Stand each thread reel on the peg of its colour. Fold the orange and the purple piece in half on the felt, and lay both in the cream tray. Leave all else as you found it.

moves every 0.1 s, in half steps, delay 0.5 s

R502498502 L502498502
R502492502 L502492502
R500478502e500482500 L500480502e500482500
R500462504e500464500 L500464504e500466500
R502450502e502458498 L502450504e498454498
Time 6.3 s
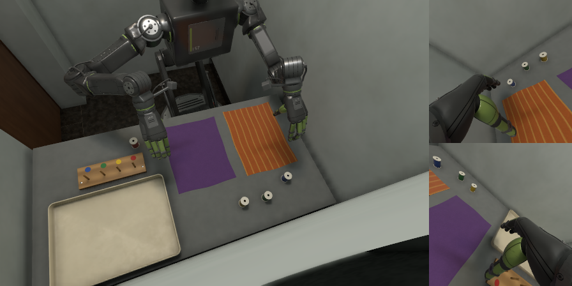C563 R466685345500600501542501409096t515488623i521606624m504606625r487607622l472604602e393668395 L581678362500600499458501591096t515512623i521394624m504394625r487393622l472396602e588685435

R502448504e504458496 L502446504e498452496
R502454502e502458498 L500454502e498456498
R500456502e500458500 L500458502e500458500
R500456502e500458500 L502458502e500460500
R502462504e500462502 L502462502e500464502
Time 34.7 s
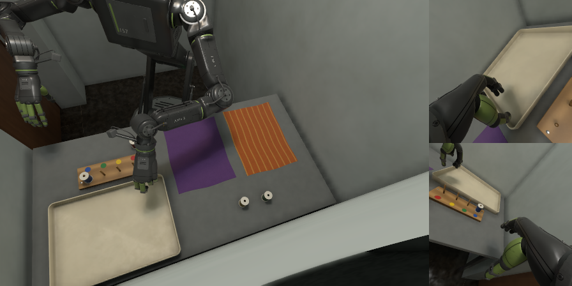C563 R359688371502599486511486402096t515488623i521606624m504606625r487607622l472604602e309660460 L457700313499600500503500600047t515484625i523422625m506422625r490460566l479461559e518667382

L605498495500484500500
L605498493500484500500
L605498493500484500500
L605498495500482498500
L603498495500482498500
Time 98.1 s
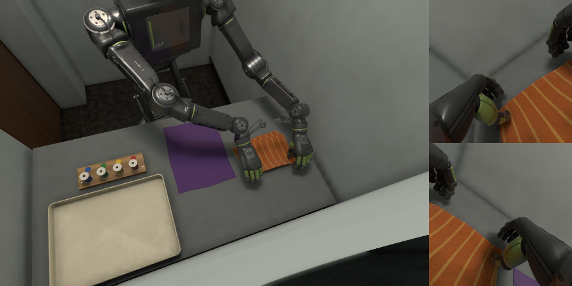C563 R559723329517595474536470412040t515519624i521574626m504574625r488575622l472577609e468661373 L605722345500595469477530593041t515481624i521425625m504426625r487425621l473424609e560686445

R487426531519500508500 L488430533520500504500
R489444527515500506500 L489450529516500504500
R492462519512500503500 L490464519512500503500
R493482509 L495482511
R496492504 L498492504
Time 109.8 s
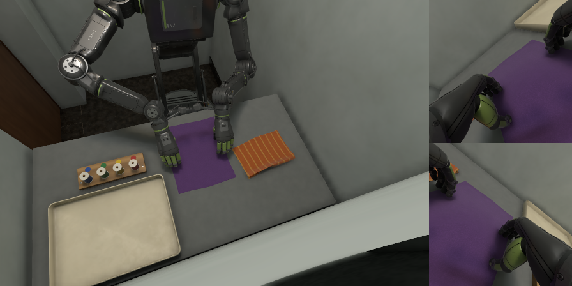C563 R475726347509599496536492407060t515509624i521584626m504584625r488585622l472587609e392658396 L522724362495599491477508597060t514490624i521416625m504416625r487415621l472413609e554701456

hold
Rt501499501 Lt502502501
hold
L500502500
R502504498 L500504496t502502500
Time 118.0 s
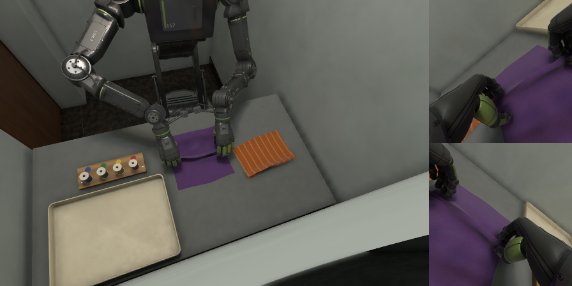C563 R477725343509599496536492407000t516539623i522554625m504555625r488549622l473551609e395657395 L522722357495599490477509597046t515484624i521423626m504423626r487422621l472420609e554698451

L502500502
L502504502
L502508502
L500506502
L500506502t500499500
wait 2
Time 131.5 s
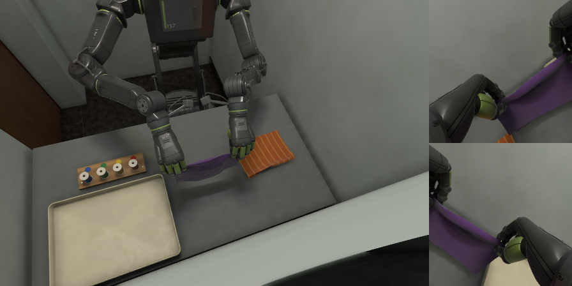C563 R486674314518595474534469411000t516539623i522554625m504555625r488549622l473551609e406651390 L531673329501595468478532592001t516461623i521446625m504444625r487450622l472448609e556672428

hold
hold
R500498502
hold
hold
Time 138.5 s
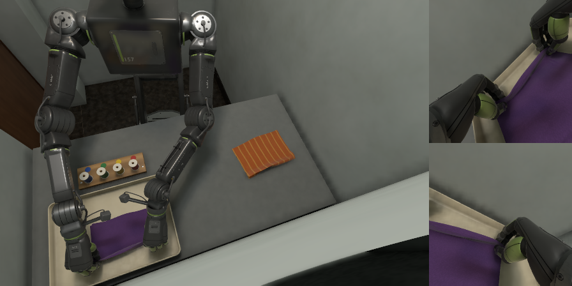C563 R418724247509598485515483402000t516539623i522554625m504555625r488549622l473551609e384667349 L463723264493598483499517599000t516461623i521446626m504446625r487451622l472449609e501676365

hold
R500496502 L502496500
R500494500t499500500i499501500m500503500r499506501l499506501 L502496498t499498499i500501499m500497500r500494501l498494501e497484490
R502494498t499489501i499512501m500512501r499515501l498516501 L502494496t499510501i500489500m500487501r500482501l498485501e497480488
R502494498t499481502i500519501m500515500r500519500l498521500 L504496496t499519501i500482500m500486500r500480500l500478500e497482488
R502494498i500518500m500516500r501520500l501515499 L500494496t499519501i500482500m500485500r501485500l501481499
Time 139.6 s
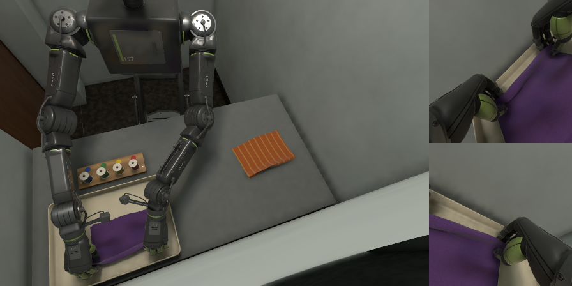C563 R417723246509598485515483402020t515530624i521564625m504565625r487563622l471566610e387665349 L463722262493598483499517599019t516470624i521436626m504436625r487436622l471435610e501673364

R494472497e497474492 L502480500e501484492
R498458504 L500464504e511484493
R499438510 L499438506
R499416512 L499418508
R493408525 L495414524
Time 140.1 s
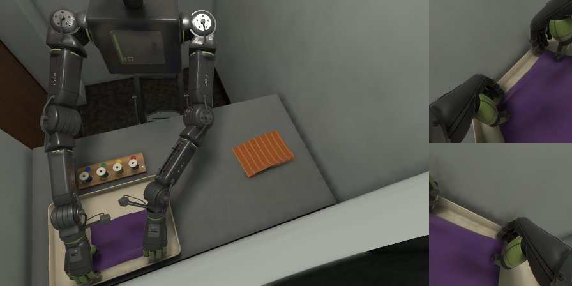C563 R419724245510598486515484402040t515520624i521574625m504575625r488575622l473577609e392662347 L463722260493598483499517599040t515481624i521426625m504426625r487426621l473424609e500670362

R489414543 L490418541
R481432562 L483436561
R478452574 L478456570502500500500
R481470566 L481472562
R487482547 L485482545
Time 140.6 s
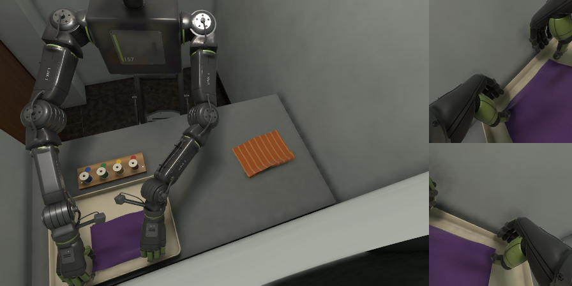C563 R418710244510598485514483402040t515520624i521574625m504575625r488575622l473577609e382654346 L463710261493598483499517599040t515481624i521426625m504426625r487425621l473424609e505665360

R495492524 L493494523e508498501
R501496508 L499498508
hold
hold
hold
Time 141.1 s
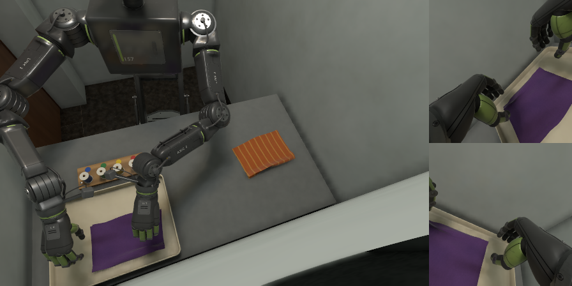C563 R413695259510598484514483402040t515520624i521574625m504575625r488575622l473577609e358646351 L458694275493598483499517599040t515481624i521426625m504426625r487425621l473424609e514667362

Le485518504
Le473536511
Le464542514
Le462540516
Le458538516
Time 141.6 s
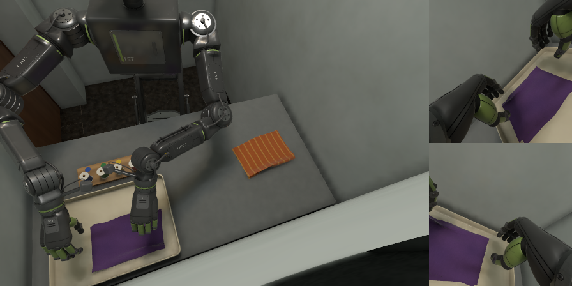C563 R412694262510598485514484402040t515520624i521574625m504575625r488575622l473577609e355646352 L457694278493598484499516599040t515481624i521426625m504426625r487425621l473424609e516666362

Le456534515
L500498504e454530515
Le466518512
L502498502
hold
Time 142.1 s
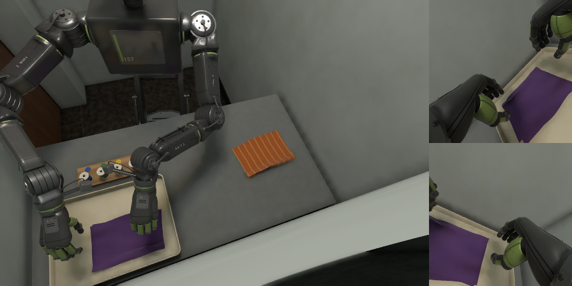C563 R412694262510598485514484402040t515520624i521574625m504575625r488575622l473577609e355646352 L457694278493598484499516599040t515481624i521426625m504426625r487425621l473424609e509675365

hold
hold
hold
B499503506
B496508520
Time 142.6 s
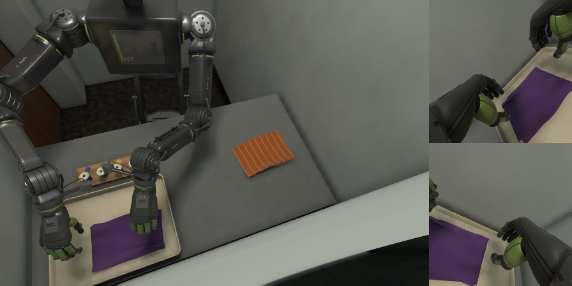C563 R412694262510598485514484402040t515520624i521574625m504575625r488575622l473577609e355646352 L457694278493598484499516599040t515481624i521426625m504426625r487425621l473424609e500681369

B492514536
B489520550
B486525560
B484528567
B484528570
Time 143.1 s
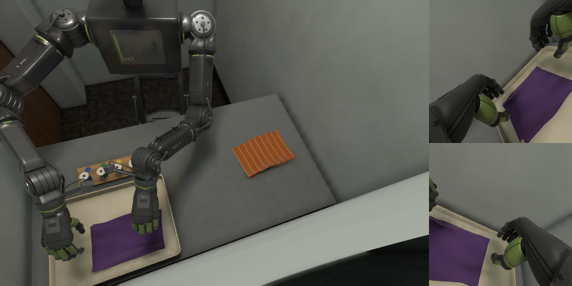C563 R414694261510598485516484403040t515520624i521574625m504575625r488575622l473577609e356646352 L460694278494598483498516599040t515481624i521426625m504426625r487425621l473424609e501681369

B485527568
B486524561
B488521552
B491516540
B495510524
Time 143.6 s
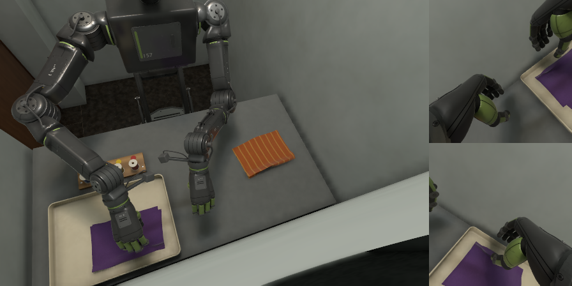C563 R465694269513598487536484408040t515520624i521574625m504575625r488575622l473577609e384646344 L505694294497598482477516596040t515481624i521426625m504426625r487425621l473424609e524681390

hold
hold
hold
hold
hold
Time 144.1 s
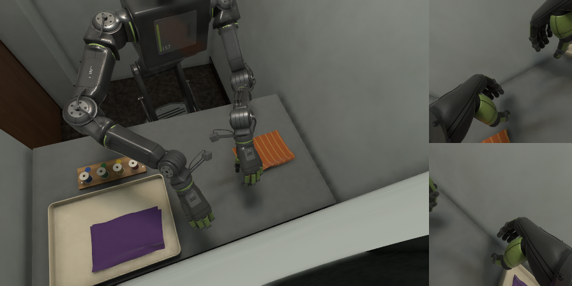C563 R508693284515598490553484417040t515520624i521574625m504575625r488575622l473577609e417646343 L543694318500598482458517589040t515481624i521426625m504426625r487425621l473424609e543681416

hold
hold
hold
hold
hold
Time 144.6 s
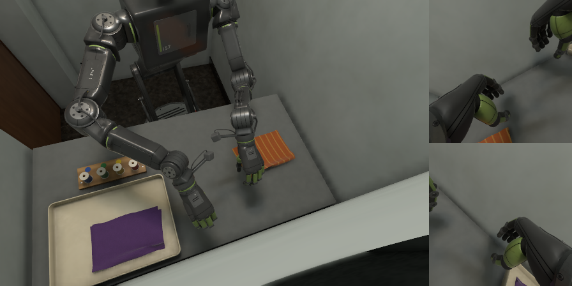C563 R508694284515598491554484417040t515520624i521574625m504575625r488575622l473577609e419646343 L543694317501598482458516589040t515481624i521426625m504426625r487425621l473424609e544681418

R514498516t500497500i500503500m500503500r500503500l500503500 L517500512t500503500i500497500m500497500r500497500l500496500
R531500530502502502500 L538502522502502502500
R551506548504504502500t500497500 L565506535506504503500e554494526
R566508561506504503500 L584506543506504503500e569490534
R577510571506504505500 L593506548506504503500e568490540
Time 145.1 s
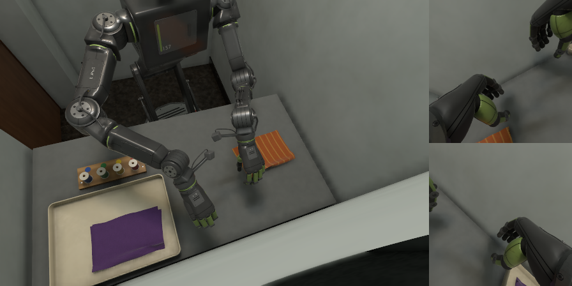C563 R508694284515598490554484417040t515520624i521574625m504575625r488575622l473577609e419646343 L543694318501598482458516589040t515481624i521426625m504426625r487425621l473424609e544681418

R581508573506504505500 L595510551508504505500e562490543
R579508573508504505500 L597508551508504503500
R577512573508504505500 L597508551508504503500
R579512573506504505500 L597510551508506503500
R577512571506504505500 L595510551506506503500
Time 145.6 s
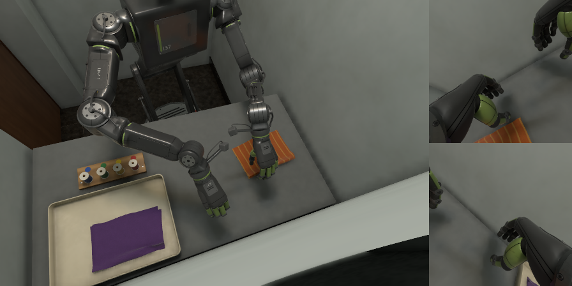C563 R520696295513599493552488415046t515516624i521577625m504578625r488577621l473580609e427647343 L558696325499599486460513591046t515483624i521423625m504423625r487422621l473420609e554681424

R577516571508506503500 L595516551506504503500
R571528566506506503500 L587526548508504503500
R554548554504502502500 L570544538506504503500
R538566538 L549562527
R518578520 L527578515
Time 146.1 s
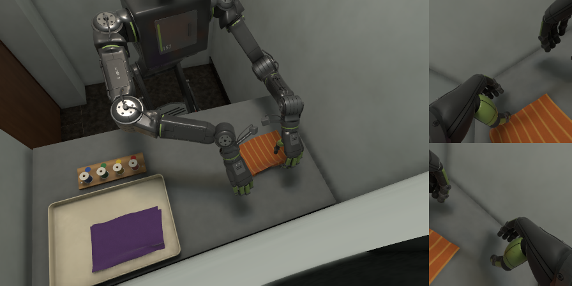C563 R542699314508600499549495413046t515516624i521577625m504578625r488577621l473580609e447648347 L584699339496600493464505593046t515484624i521423625m504423625r487422621l473420609e569679436

R505578509 L509580507
R498562502 L498564504
R498540502 L496542502
R498520502500502500500 L498522500
R498506502 L498508502
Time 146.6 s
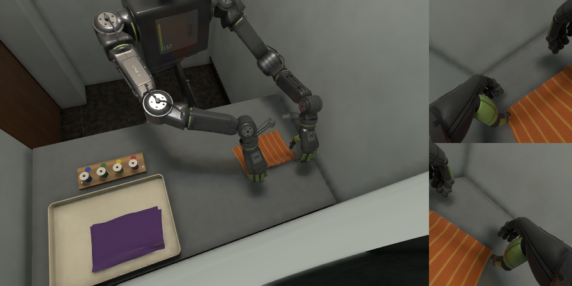C563 R558713329506600503547500412046t515516624i521577625m504578625r488577621l473580609e466652358 L604711349493600497467500594046t515484624i521423625m504423625r487422621l473420609e574678443

hold
R496498502
hold
hold
hold
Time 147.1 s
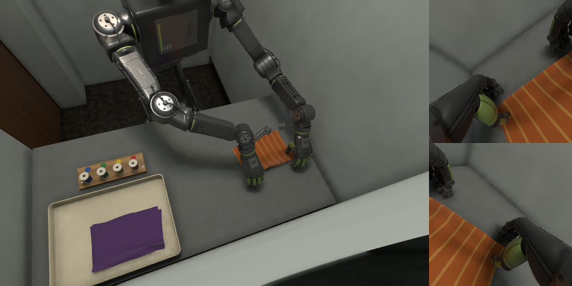C563 R559725329506600503546500411046t515516624i521577625m504578625r488577621l473580609e470659363 L605725349493600497467500594046t515484624i521423625m504423625r487422621l473420609e572682444

hold
R496496500 L494496499
R494496499
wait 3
R498502500 L498502502
R498508498 L498508500
